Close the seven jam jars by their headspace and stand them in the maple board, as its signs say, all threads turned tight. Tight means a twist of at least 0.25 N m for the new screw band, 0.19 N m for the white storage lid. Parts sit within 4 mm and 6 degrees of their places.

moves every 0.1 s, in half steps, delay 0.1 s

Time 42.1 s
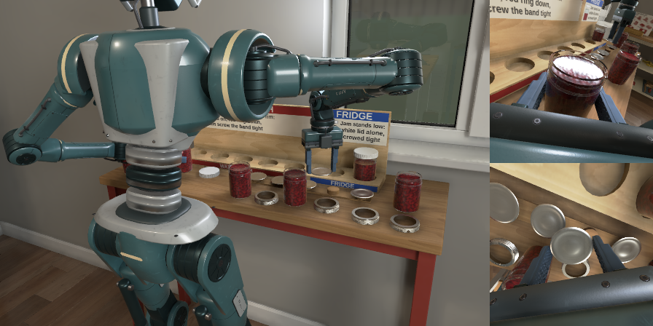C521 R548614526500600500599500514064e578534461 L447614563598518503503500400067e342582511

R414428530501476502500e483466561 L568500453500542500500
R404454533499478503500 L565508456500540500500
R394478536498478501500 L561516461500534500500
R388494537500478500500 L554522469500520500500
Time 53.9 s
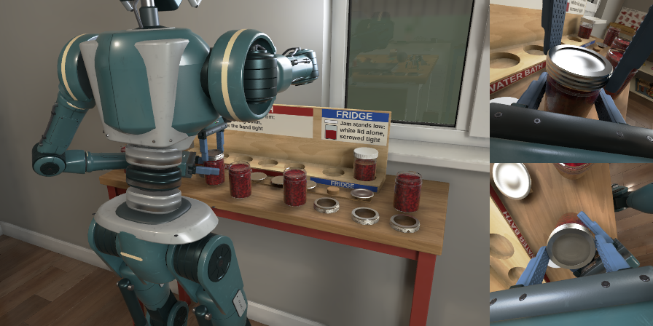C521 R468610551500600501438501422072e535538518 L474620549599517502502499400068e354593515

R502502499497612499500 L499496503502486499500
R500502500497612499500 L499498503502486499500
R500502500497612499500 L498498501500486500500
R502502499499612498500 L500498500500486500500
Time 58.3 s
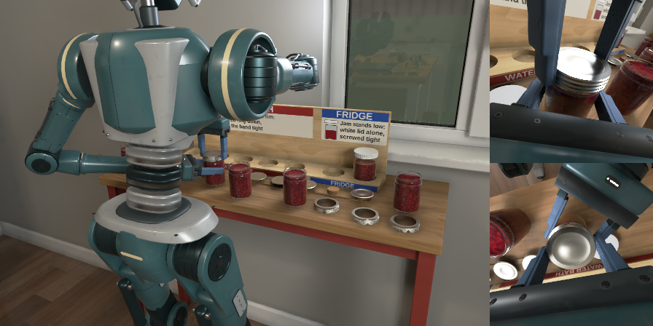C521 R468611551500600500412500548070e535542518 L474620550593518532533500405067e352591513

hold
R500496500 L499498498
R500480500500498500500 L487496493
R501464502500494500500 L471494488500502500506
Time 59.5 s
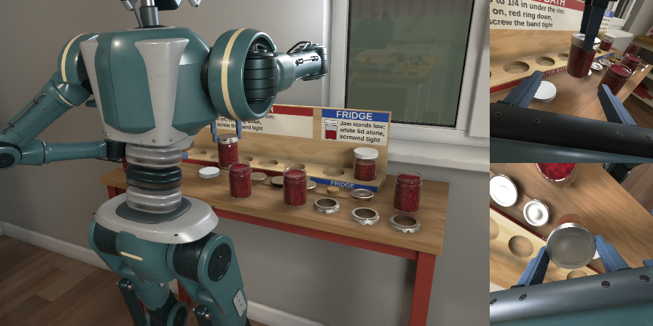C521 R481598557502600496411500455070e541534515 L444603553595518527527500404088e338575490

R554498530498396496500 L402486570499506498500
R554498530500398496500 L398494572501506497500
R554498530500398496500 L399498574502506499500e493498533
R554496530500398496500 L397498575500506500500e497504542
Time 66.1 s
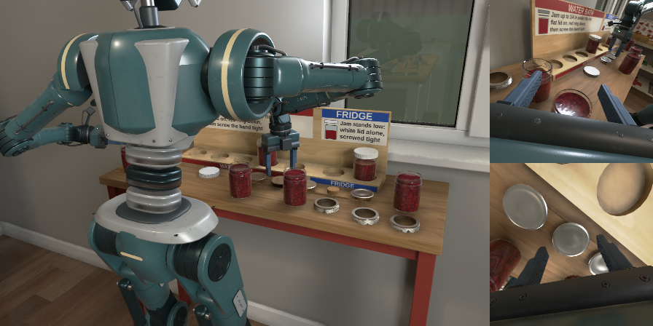C521 R522624543500600501591500540076e568542488 L393604588597517515515500401088e336574508

R499502498
hold
hold
R499510503 L503516494
R497518504 L505534488
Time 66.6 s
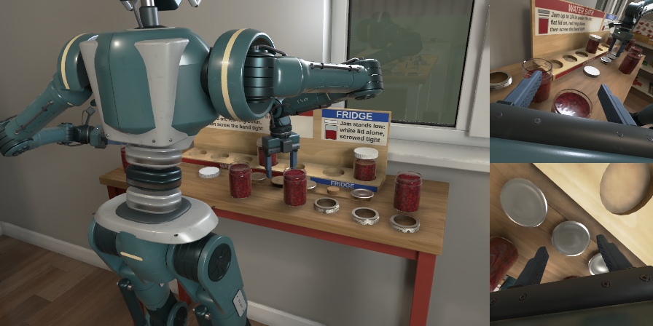C521 R522625542500600500591500542076e568543488 L393604588597517515515500401088e336574508

R499522503 L508550489
R501520502 L508558494
R500514500 L505558497
R500508500 L504550500
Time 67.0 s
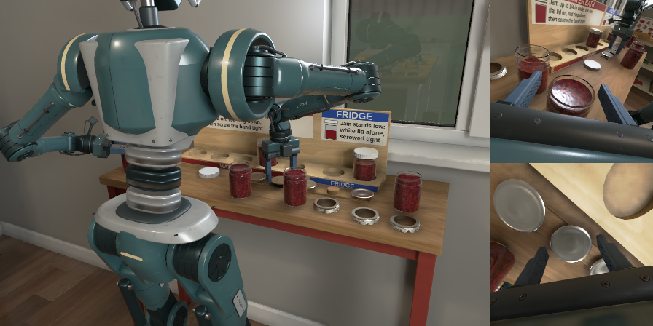C521 R521629543500600500591500542076e567545489 L395615586597517515515500401088e340580508

R500504500 L503538501
R500502500500500500486 L503522501501498502469
L501510502
hold
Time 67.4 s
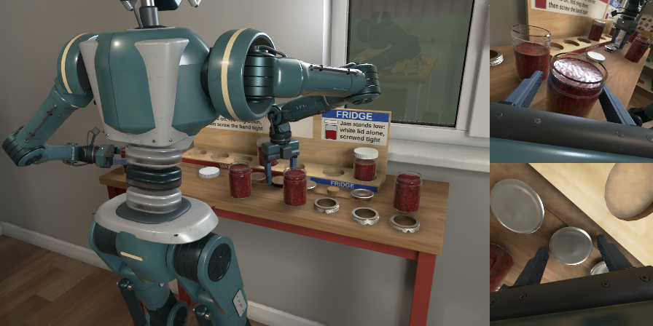C521 R521630543500600500591500542070e567546489 L396622586597517515516500401078e342582509

L500500500
hold
R500500500500500500497
L502498499
L507488496500502500500
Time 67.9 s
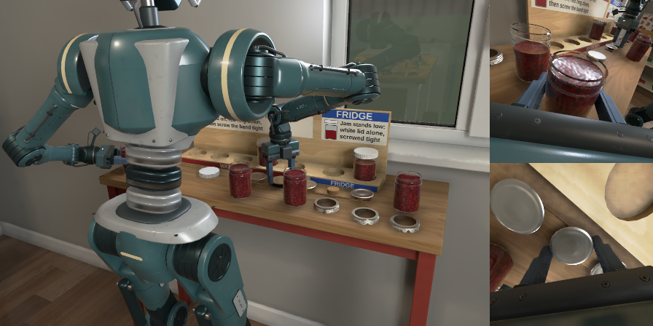C521 R521630543500600500591500542064e567546489 L396622586597517515516500401068e342582509

L518474491500506500500
L540460481500512500500e485482497
L560458468500516500500e487482498
L574472461500518500500e496494497
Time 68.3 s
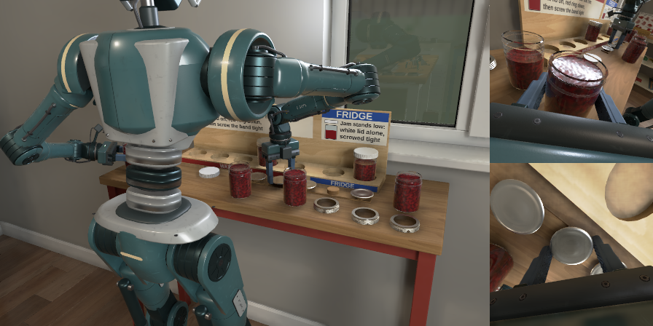C521 R521630543500600500591500542064e567545489 L402617583598518509510500400068e340579508

R500498500 L581488457499518498500e505506502
R496486500 L584496458499518498500e508512507
R488468502500498500500 L584498458500518500500e510512510
R467446506500492500500 L583498456500518500500e514514513
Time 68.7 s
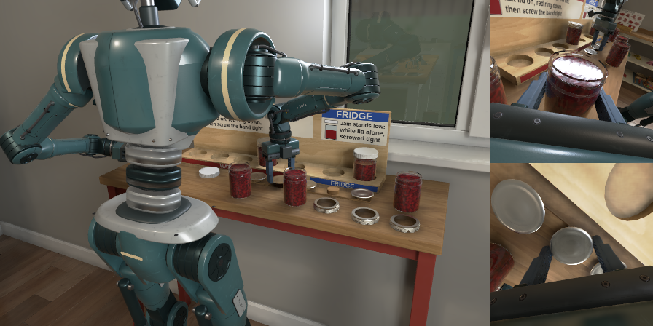C521 R521629543500600500591500542064e567545489 L417614575598518498498500400068e341581509

R445426511500488500500 L581498457500518500500e518516517
R431416514500486500500 L582500459500518500500e520518521
R423414516500486500500 L582500459500518500500e524520524
R418416516500484500500 L582500459500516500500e527522524
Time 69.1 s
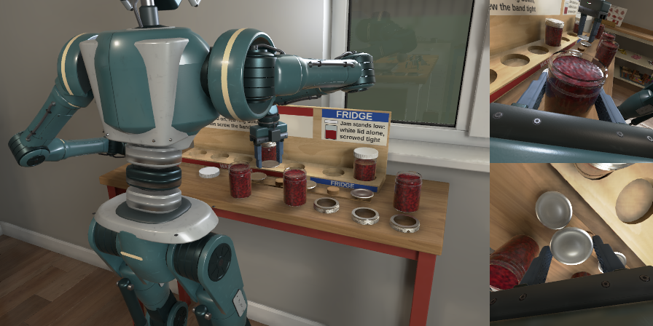C521 R511614545500600500587500549064e564538494 L436614565597518484484500401068e345584512

R414426516500484500500 L581500457500516500500
R401452519500484500500 L581500457500518500500
R391480522498484501500 L580500460500518500500
R391498522498484501500 L576510464499514498500
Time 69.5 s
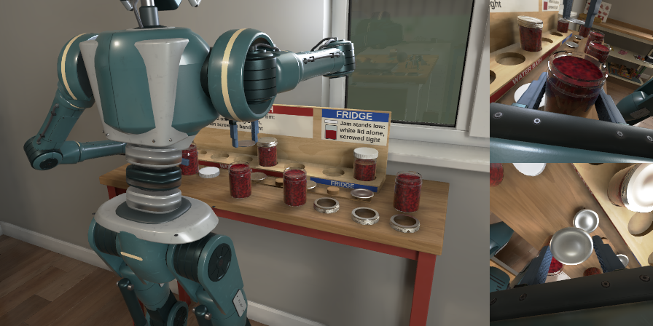C521 R491599548501600501581499559064e553532506 L454614556594518471471500404068e352589518

R398506520501486502500 L567522469499512498500
R420512515501490502500 L557526474
R445518511500492500500 L544522481
R469518505 L530512489
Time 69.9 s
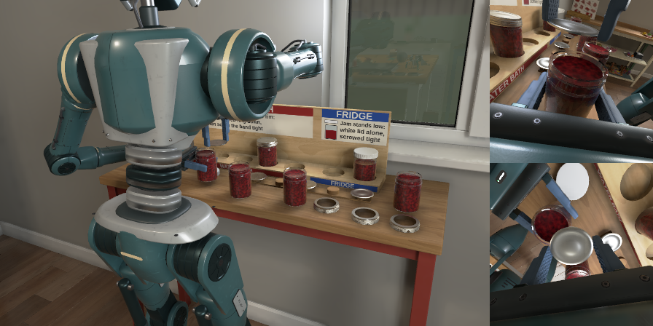C521 R468600553500600500574500567064e534534519 L470619548591517463462500407068e363597521

R483514502501496502500 L517506493500500500500
L508502498
hold
R500500500
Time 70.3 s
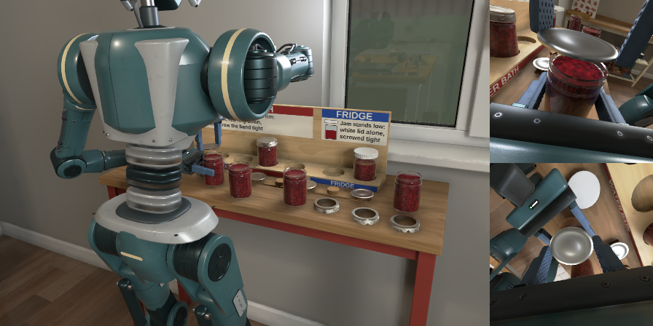C521 R465603553500600500572500569064e532536520 L474620547591517463462500407068e365598521

R500500500
R502502499
R506508494
R511518487
R513522486
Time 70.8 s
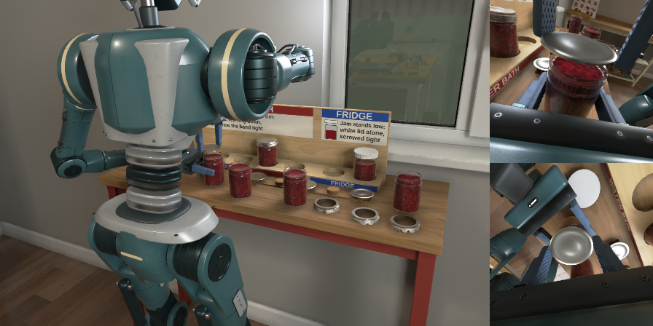C521 R466604553500600500572500569064e533536519 L473620547591517463462500407068e365598522

R510520488
R503516494
R501512497
hold
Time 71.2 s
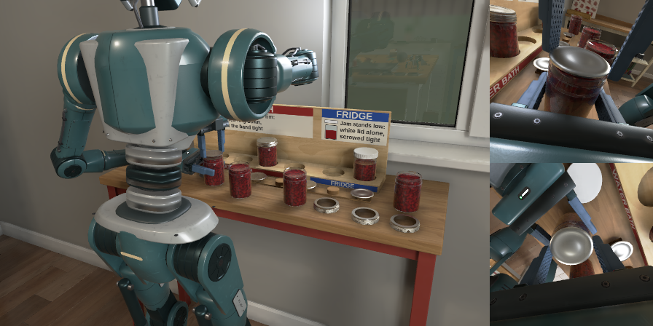C521 R467608551500600500572500569064e535538518 L473620547591517463462500407068e365598522

R500502500502500499510
hold
hold
hold
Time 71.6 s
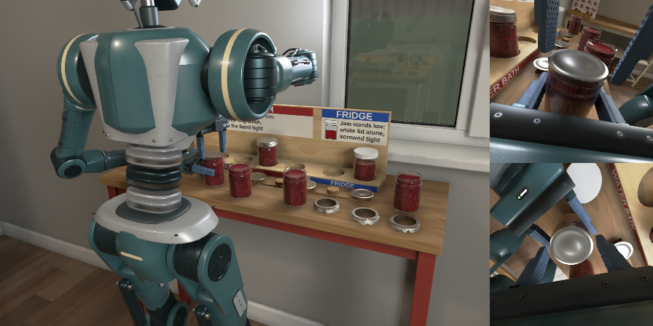C521 R467609551500600501572500569074e535538518 L474620547591517463462500407068e365598521

R500498500
R505484497500504500500
R513470491500508500500
R535464477500518500500
R559466462500530500510
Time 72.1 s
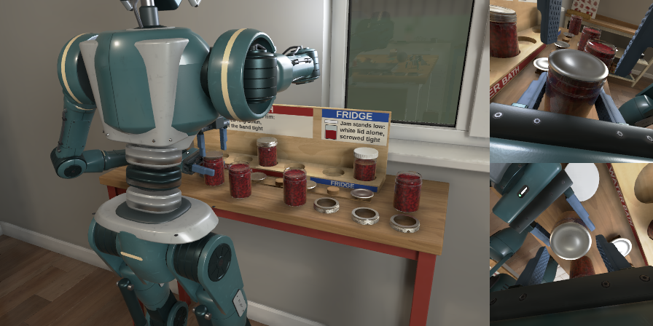C521 R469605550500600501574500567074e536537518 L473620547591517463462500407067e365598522

R581476448500538500500
R594492439499542498500e586482436
R601500435499544498500e588486422
R602500432498546501500e585494409
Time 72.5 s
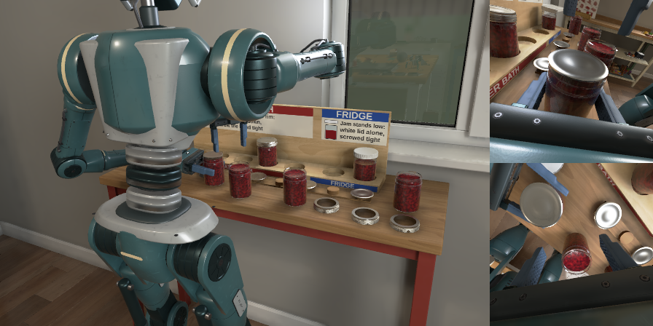C521 R488601538500600501591499541084e558532502 L473620547591517463462500407067e365598522

R602502432498546501500e580496399
R600502433499544498500e572494389
R601500435499544498500e561494381
R603500434499544498500
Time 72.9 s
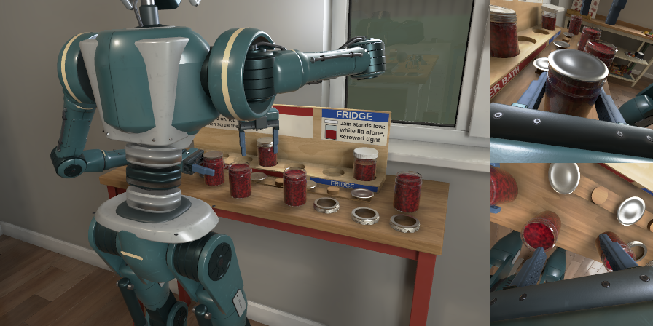C521 R507601525500600501599500512084e570531485 L474620547591517463462500407067e365597521

R602500432499546498500
R602500432499546498500
R601500435499544498500
R600502433497544499500
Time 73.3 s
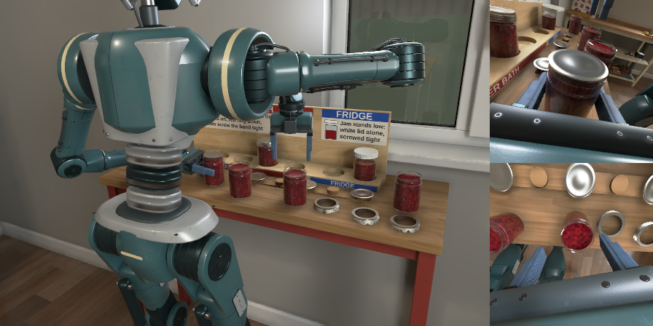C521 R530601511500600501598500478084e579531455 L473620547591517463462500407067e365597521

R597506435498544501500
R592516440500544500500
R584540444499544498500
R577564450499544498500
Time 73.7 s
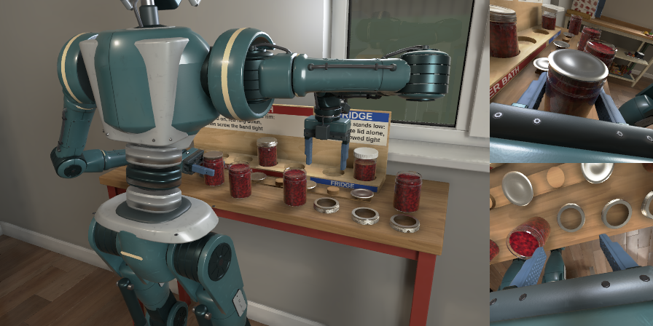C521 R551602497499600501585501447084e576532427 L473620547591517463462500407067e365597521

R572576453499544498500 L500498500
R565576456499540498500
R550560467499532498500
R535542477500522500500
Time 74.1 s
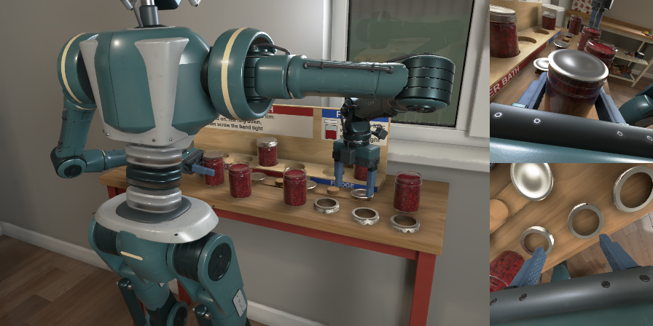C521 R567618487500600500564500423084e573534417 L474620547591517463462500407067e365597521

R522526486502514499500
R514514492502508499500
hold
hold
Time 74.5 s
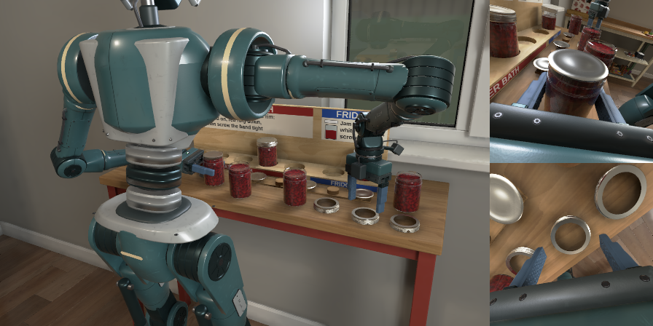C521 R573624483500600500553500416084e572534416 L473620547591517463462500407067e365597521

R500500500
R500500500
R500502500
R499516503
R498532505
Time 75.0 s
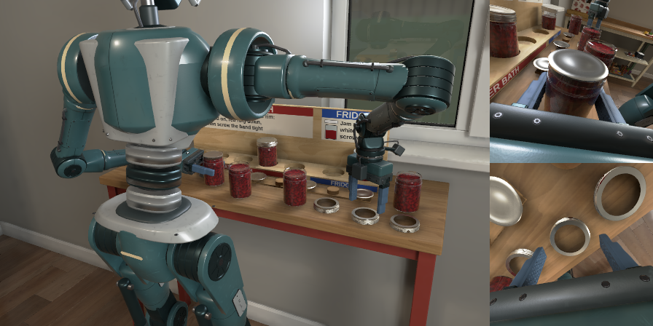C521 R573625483500600501553501415084e572534416 L473620547591517463462500407067e365597521

R500538504
R501536502
R500524500
R500512500500500500477
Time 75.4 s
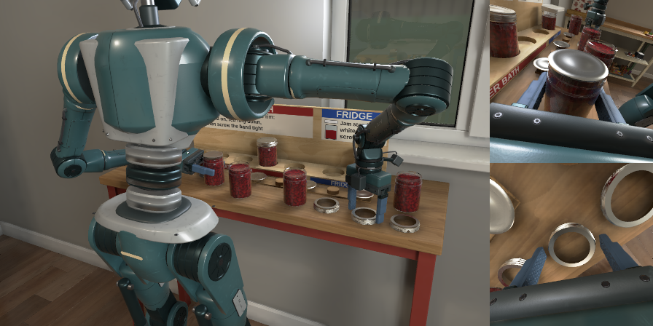C521 R573633484500600500553500416084e574535420 L474620547591517463462500407067e365597521

hold
hold
hold
R498498501
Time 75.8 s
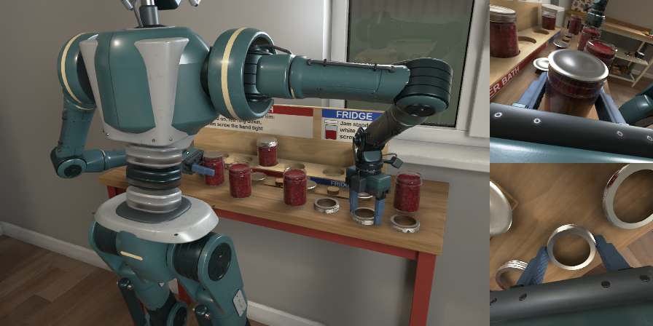C521 R573634484500600500553500415072e574536421 L473620547591517463462500407067e365597521

R495486503500498500500
R489468506500494500500
R471444518500480500500
R450426533500466500500
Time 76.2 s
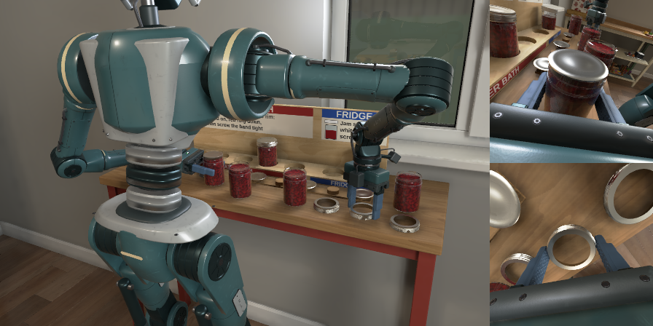C521 R571629485500600500557500418072e574535420 L474620547591517463462500407067e365597521

R435418544500458500500
R430416547500456500500
R427416546498454501500e516486548 Le500502500
R424422549498452501500
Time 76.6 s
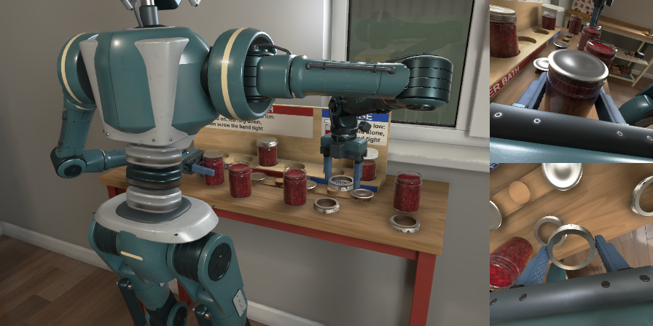C521 R557611494500600500579500439072e575534423 L473620547591517463462500407067e365597521

R420442554500452500500
R410470557501454502500
R404488562501454502500
R399498565501454502500e498490637
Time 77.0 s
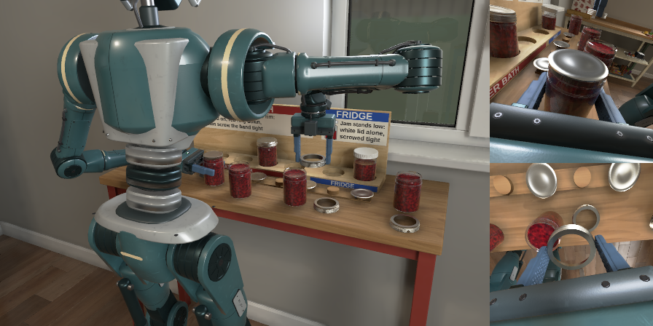C521 R538600506501600500596499471072e579531441 L474620547591517463462500407067e365598521

R397500566501454502500
R397500566500454500500
R395500567500452500500
R395500567501452502500
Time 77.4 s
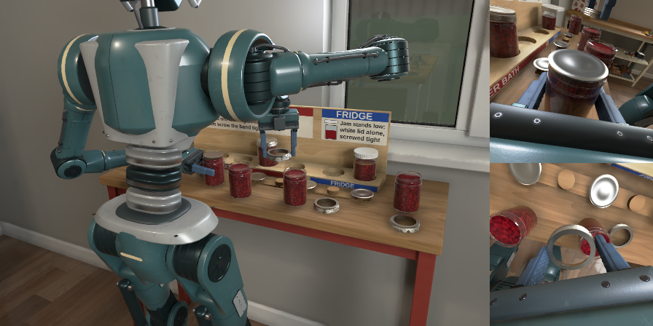C521 R516600520501600500600499506072e576530472 L474620547591517463462500407067e365598522

R395500567501454502500
R397500566501454502500e424502608
R397500566501452502500e416498597
R397500566501452502500
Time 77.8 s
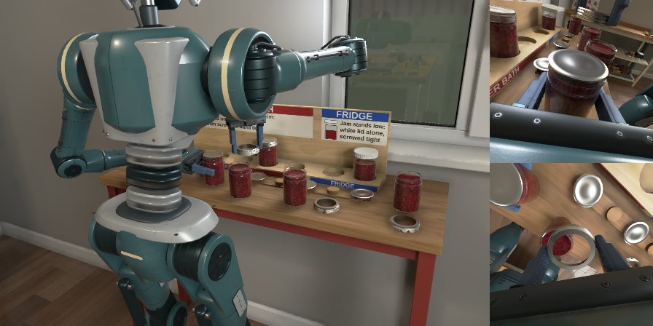C521 R490600537501600500589499545072e556530504 L473620547591517463462500407067e365597521

R401502564501454502500
R408504560501456502500
R429514545501464502500
R451520531501474502500
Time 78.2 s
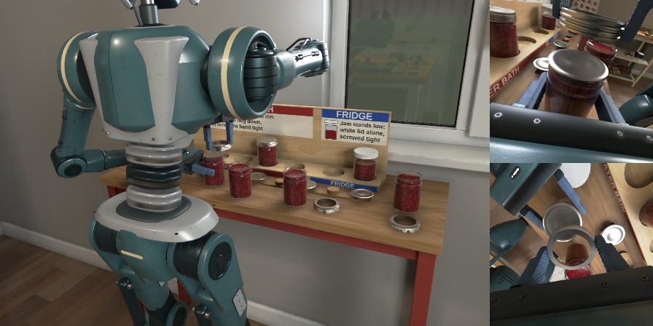C521 R472601548501600499572500569072e541532515 L473620547591517463462500407067e365597521

R474520519501484502500
R487514509501492502500
R496506505
hold
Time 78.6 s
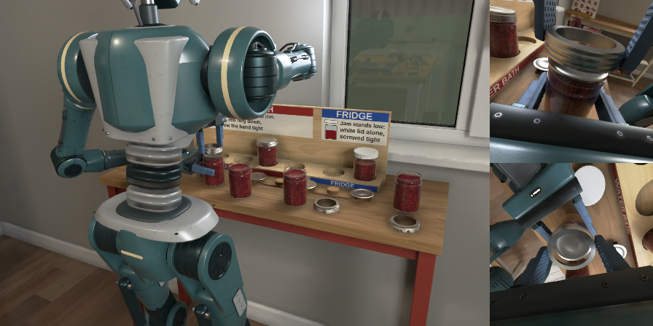C521 R466605551500600500564500576072e534535519 L474620547591517463462500407067e365597521

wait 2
R502502499
R504506498
R505508497
R507510496
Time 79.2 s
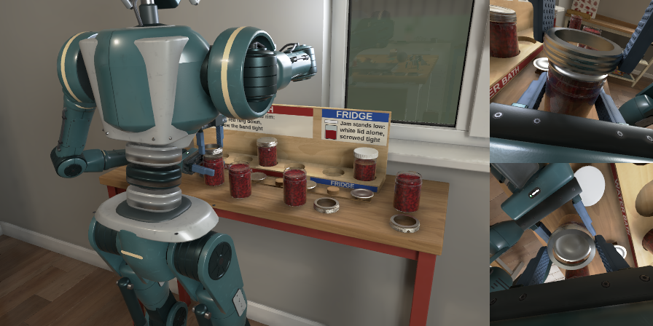C521 R467605551500600500565500576072e534535519 L473620547591517463462500407067e365597521

R504510495
R501510497
hold
hold
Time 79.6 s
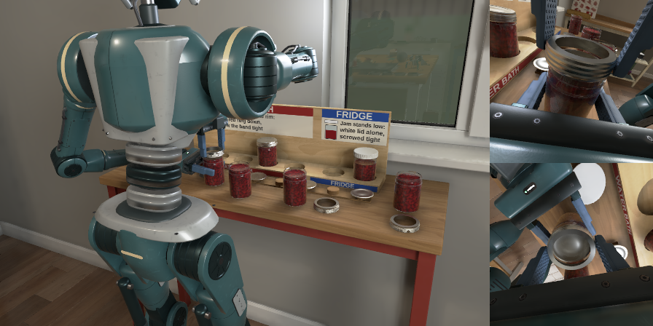C521 R468607551500600500565500576072e535536518 L473620547591517463462500407067e365597521

R497500499
hold
hold
hold
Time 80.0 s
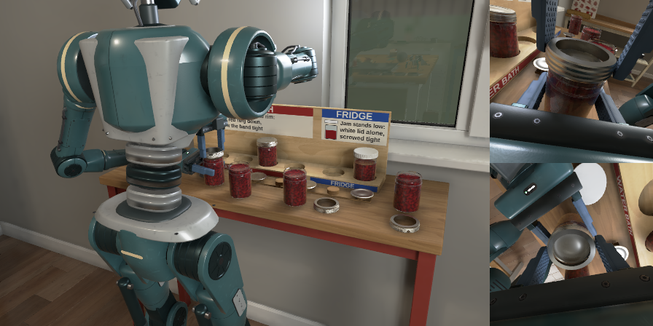C521 R467608551500600500565500576072e534537519 L473620547591517463462500407067e365597521

R500502500
R500506500
R500510500
R500510500
R500508500501512497500
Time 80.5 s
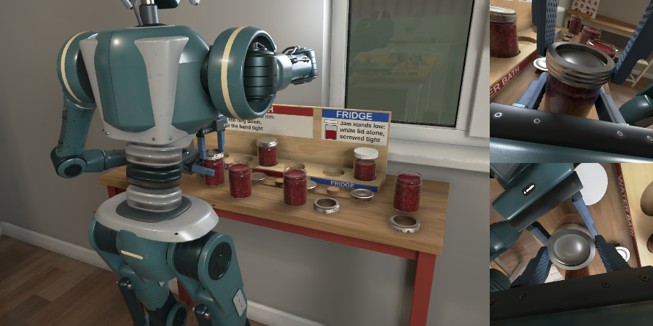C521 R467609551500600500565500576072e534537519 L473620547591517463462500407068e365597521

R500504500501538497500 L500498500502496499500
R502502499499568498500 L500496500502490499500
R502502499500592500500 L500494500500488500500
R503504501500608500500 L501496502500486500500
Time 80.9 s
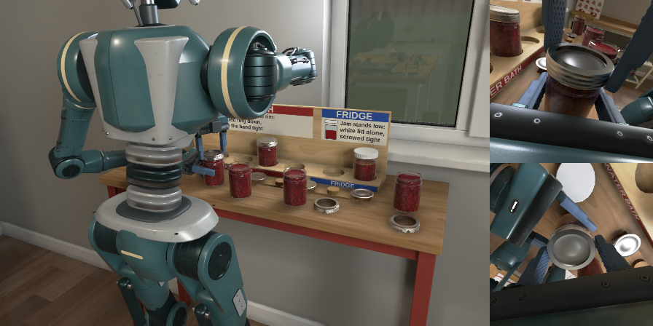C521 R467610551500600500592500540072e534538518 L473620547593518468468500405068e364597519

R503504501499612498500 L501496502499486498500
R502504499499612498500 L501496502499486498500
R500504500501614497500 L501496502502486499500
R502504499501614497500 L501496502500486500500
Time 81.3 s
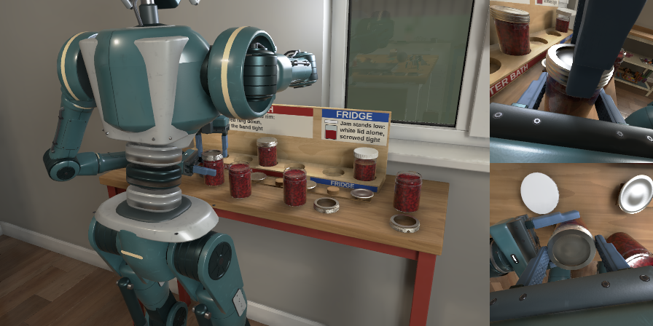C521 R467610551500600500595500469072e534540518 L474620548596517477477500403068e363597515

R502504499500612500500 L500496500500486500500
R502504499500614500500 L501496502500486500500
R502504499501614497500 L501496502499486498500
R500504500501614497500 L501496502501486497500
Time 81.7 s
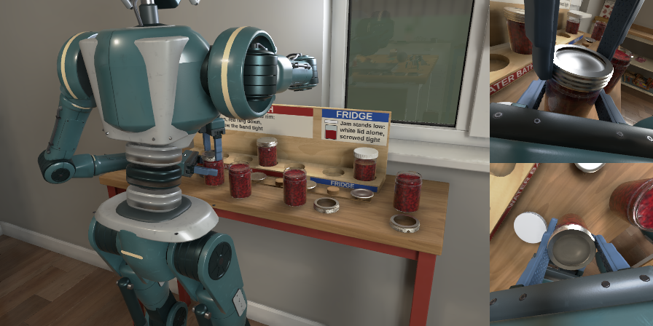C521 R468610551500600500530500405072e535542518 L474620548598518489489500401068e361597510

R500504500502612499500 L500498500502486499500
R500504500500612500500 L500498500500488500500
R501504502500614500500 L500498500500488500500
R501504502501614497500 L500496500502486499500
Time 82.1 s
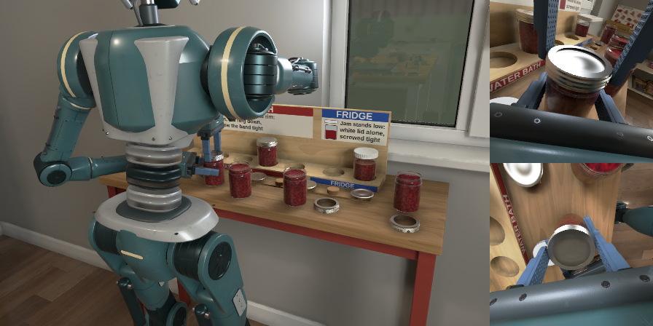C521 R467610550500600500459500409072e535544517 L474620549598518498498499400068e360597506

R502504499501614497500 L502496499502486499500
R502504499500614500500 L501496497502486499500
R501504502500612500500 L500496500502486499500
R501504502499612498500 L500498500502488499500
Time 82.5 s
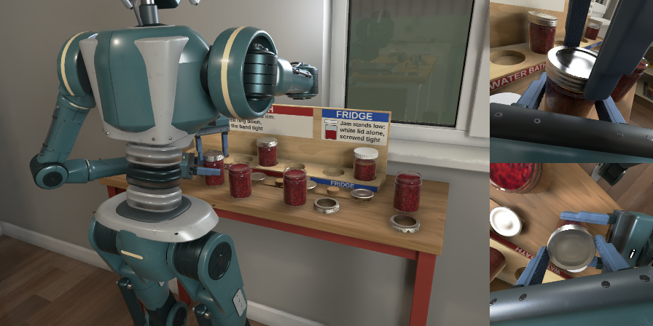C521 R467610550500600500405500469072e535548516 L474620550598518509509500400068e360597502

R501504502499614498500 L499498498502488499500e496504484
R501504502501614497500e499514498 L499496498502486499500
R503504501501614497500 L499496498502486499500
R504504503501614497500 L499496498502486499500
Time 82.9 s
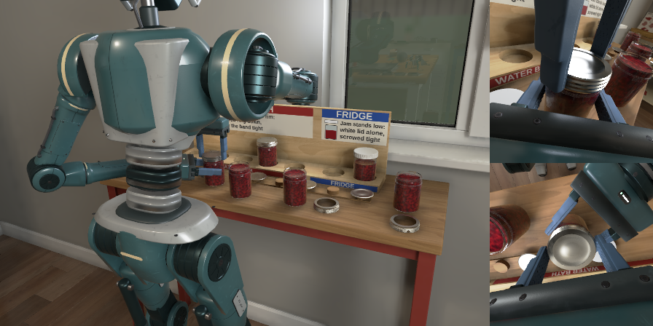C521 R467611550500600500419500559072e535552516 L474620550596517521521500402068e360597497

R504504503499614498500 L499498498502488499500
R504504503499606498500 L497496499500488500500
R504504503501592497500 L497496499502490499500
R504504503501570497500 L499496498502492499500
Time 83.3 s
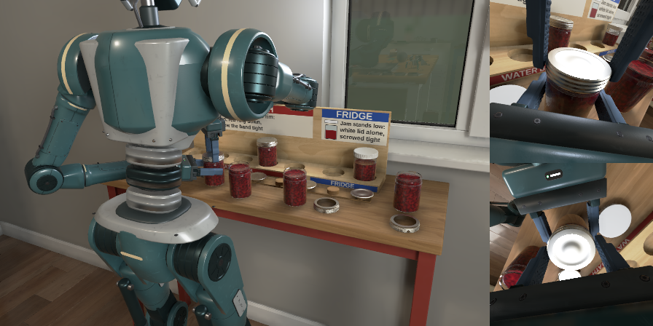C521 R467611550499600500475500597072e534555515 L474620550594518529529499404068e360597494

R505504502501546497500 L499496498500494500500
R505504502499528498500 L499496498
R504504503501518497500 L499498498502498499500
R503504501502514499500
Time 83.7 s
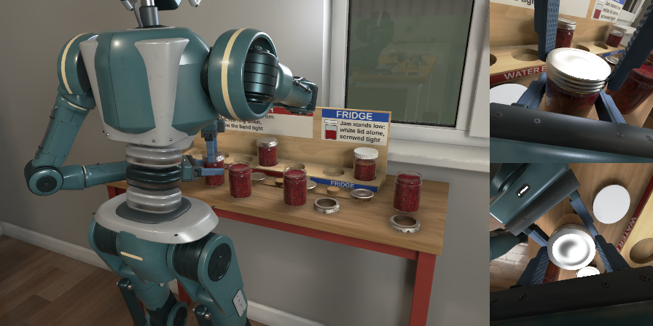C521 R467611551500600499505501600072e534557514 L474620551593518532532500405067e361597492

hold
L499496498500498500500
hold
hold
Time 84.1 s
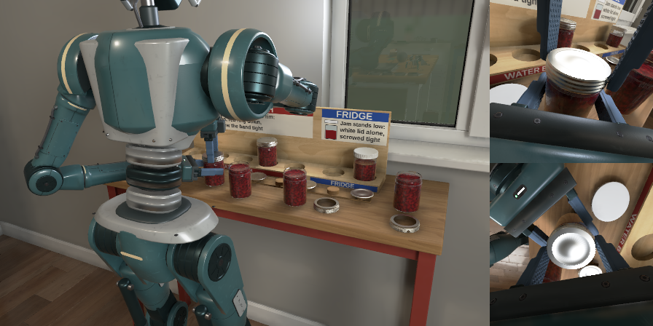C521 R467611550500600500508500600071e534557514 L474620551593518532532500405067e360597492

hold
R501504502502504499510
R501504502500504500508
R500502500500502500500 L499500498
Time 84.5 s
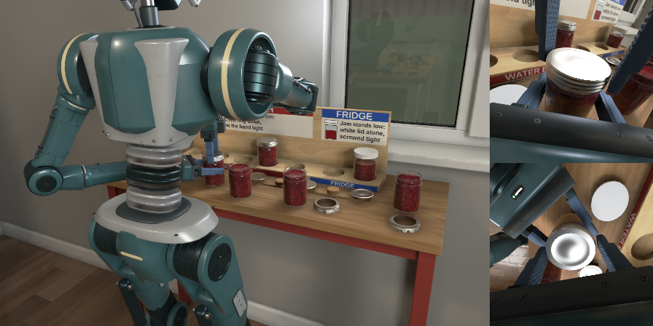C521 R467611551500600500509500600081e534557514 L474620551593517533533500406067e360597492

hold
R500500500500480500500
R500500500500446500500
R500498500500422500500
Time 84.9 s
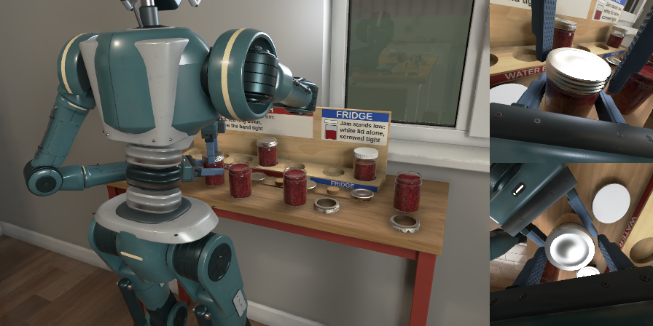C521 R467612551500600500491500600079e534557514 L474620550593517533533500406067e361597491

R499498498500414500500
R499500498501414502500
R500500500501414502500
R500498500500412500500
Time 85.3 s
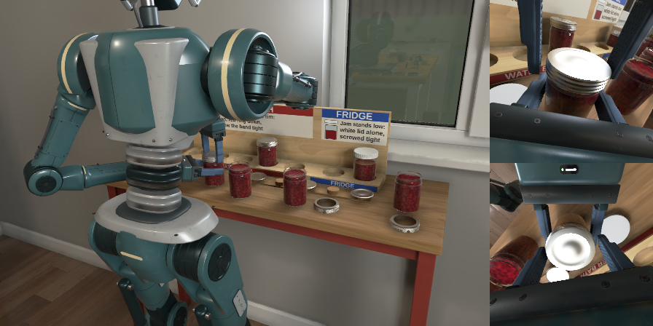C521 R467612550500600500439500579079e534554515 L474620550593517533533500406067e361597492

R500498500500412500500
R500500500500434500482
R502500499498468501500
hold
